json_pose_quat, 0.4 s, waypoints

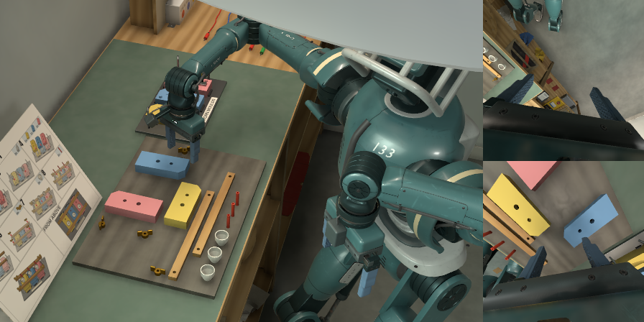R 376 -382 109, 0 -1 -100, 39 -92 1, 70. L 323 263 345, 0 0 -100, 0 100 0, 110. Base. Camera 879 947 1336, -34 -67 -66, -91 42 4
{"right": {"position": [0.376, -0.382, 0.109], "rotation": [0.003, 0.980, 0.200, -0.002], "gripper": 0.070}, "left": {"position": [0.323, 0.263, 0.345], "rotation": [0.001, 0.000, 1.000, 0.000], "gripper": 0.110}, "base": [0.000, 0.000, 0.000]}

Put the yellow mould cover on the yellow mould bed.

{"right": {"position": [0.411, -0.289, 0.094], "rotation": [-0.001, 0.917, 0.399, -0.001]}, "left": {"rotation": [0.000, 0.000, 1.000, 0.000]}}
